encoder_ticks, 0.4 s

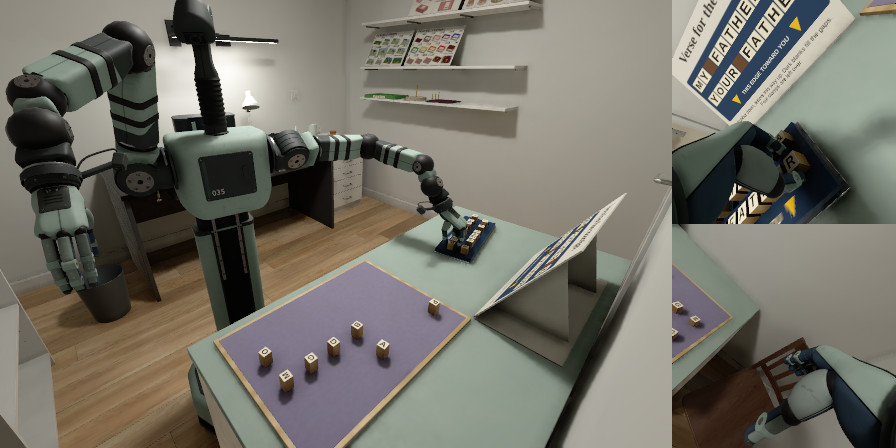R joints 165 -13 -38 114 -39 -18 -2, 483 -291 303, 0 0 -100, 100 0 0, 81, tips 13 -10 103, 18 89 104, 3 90 105, -11 90 102. L joints 149 94 24 82 46 10 -81, 439 609 39, 0 1 -100, -92 -40 0, 12, tips 13 -22 104, 13 -55 106, 6 -38 53, -8 -37 47. Torso joints 692. Base. Camera 1002 -182 561, -76 46 -45, 52 85 -1
3920,1898,1620,3350,1606,1839,2022,81,13,-10,103,18,89,104,3,90,105,-11,90,102,3746,3115,2322,2979,2574,2163,1127,12,13,-22,104,13,-55,106,6,-38,53,-8,-37,47,692,0,0,2048

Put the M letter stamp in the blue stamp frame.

3920,1899,1619,3350,1606,1839,2022,81,13,-10,103,18,89,104,3,90,105,-11,90,102,3776,3132,2403,3035,2682,2184,1107,19,13,-17,104,13,-62,105,6,-38,58,-8,-36,51,692,0,0,2048
